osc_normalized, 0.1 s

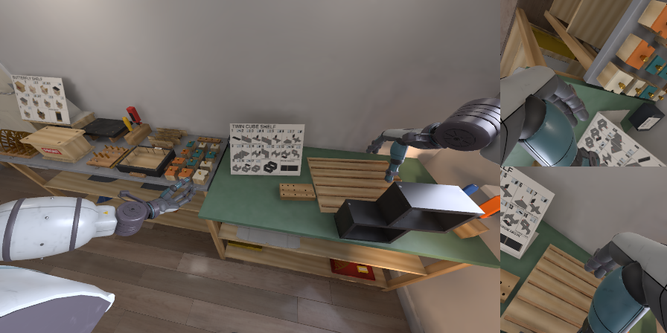R 627 -366 352, 2 -1 -100, 100 6 2, 119, tips 21 -13 152, 30 129 154, 6 129 155. L 541 363 175, 89 -45 11, -15 -5 99, 50, tips 21 -23 153, 30 -93 154, 6 -93 154. Base. Camera 128 14 757, 70 12 -71, 17 -99 0

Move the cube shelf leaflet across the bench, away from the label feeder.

[0.000, 0.000, 0.000, 0.000, 0.000, 0.000, -1.00, 0.000, 0.000, 0.000, 0.000, 0.000, 0.000, 0.000, 0.000, 0.000, 0.091, 0.004, 0.052, 0.054, -0.048, -0.083, 0.16, 0.000, 0.000, 0.000, 0.000, 0.000, 0.000, 0.000, 0.000, 0.000, 0.000, 0.000, 0.000]
